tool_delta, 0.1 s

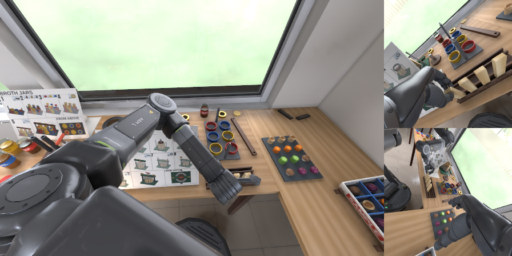R 561 300 144, 0 100 0, -80 0 60, 96, tips 15 -12 123, 21 106 124, 4 106 125, -13 107 122, -28 104 102. L 92 575 233, 0 100 -1, 9 -1 -100, 7, tips 15 -36 124, 24 -58 125, 6 -59 125, -10 -40 63, -21 -39 57. Base. Head 27 48. Camera 685, 0 75 67, 100 0 0

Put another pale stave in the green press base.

R500500500 L500501496500500500493t502487495i499507497m500507497r500500497l501500498 B500500500
